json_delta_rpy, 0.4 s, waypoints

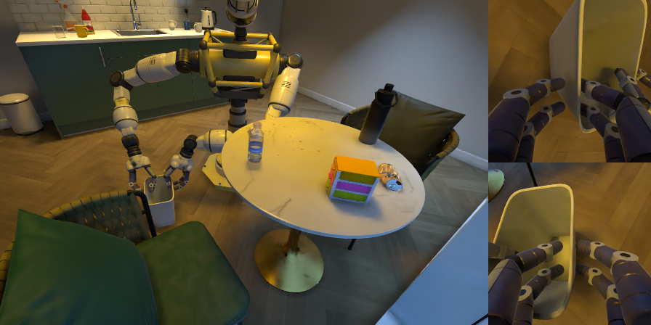R 499 -600 217, 53 31 -79, 31 -94 -16, 26, tips 29 -26 234, 29 26 235, -29 26 235, -29 -26 235. L 438 -445 217, 18 -43 -88, 22 -86 46, 20, tips 29 24 234, 29 -22 235, -29 -22 235, -29 22 235. Camera 1674 -49 1293, -81 6 -58, 4 100 4

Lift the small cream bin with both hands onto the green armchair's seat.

{"right": {"position": {"x": 0.9, "y": -0.6, "z": 0.6}, "rotation": {"roll": 0.0, "pitch": 0.2, "yaw": 0.1}, "grip": 0.06, "thumb": {"thumb_x": 0.0, "thumb_y": 6.6, "thumb_z": 0.0}, "index": {"index_x": 0.0, "index_y": -8.0, "index_z": 0.0}, "middle": {"middle_x": 0.0, "middle_y": -8.0, "middle_z": 0.0}, "ring": {"ring_x": 0.0, "ring_y": 8.0, "ring_z": 0.0}}, "left": {"position": {"x": 0.1, "y": -0.2, "z": 0.3}, "rotation": {"roll": 0.0, "pitch": 0.1, "yaw": -0.1}, "grip": 0.02, "thumb": {"thumb_x": 0.0, "thumb_y": -8.2, "thumb_z": 0.3}, "index": {"index_x": 0.0, "index_y": 9.6, "index_z": 0.0}, "middle": {"middle_x": 0.0, "middle_y": 9.6, "middle_z": 0.0}, "ring": {"ring_x": 0.0, "ring_y": -1.0, "ring_z": 0.0}}}
